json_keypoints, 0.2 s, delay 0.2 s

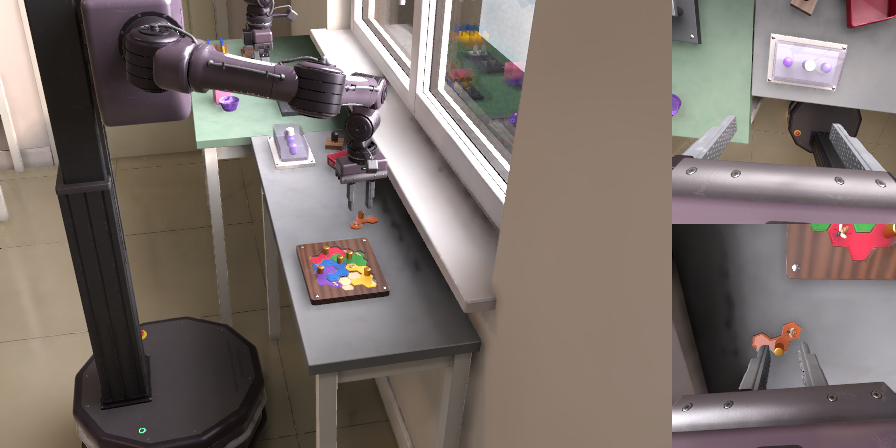R 500 -127 57, 0 0 -100, -100 -6 0, 32. L 349 323 233, 0 0 -100, 0 -100 0, 110. Base. Camera 76 -1529 936, 21 82 -54, 97 -25 1
{"right": {"points": [500.2, -127.0, 177.4, 526.1, -125.3, 57.4, 473.9, -128.3, 57.5]}, "left": {"points": [349.0, 323.4, 353.3, 348.8, 258.2, 233.4, 348.8, 388.2, 233.2]}, "base": [0.0, 0.0, 0.000]}

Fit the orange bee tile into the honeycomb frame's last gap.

{"right": {"points": [506.2, -115.0, 173.8, 532.1, -110.5, 53.8, 480.6, -119.2, 53.7]}, "left": {"points": [349.0, 323.0, 353.2, 348.9, 257.9, 233.3, 348.9, 387.9, 233.2]}}
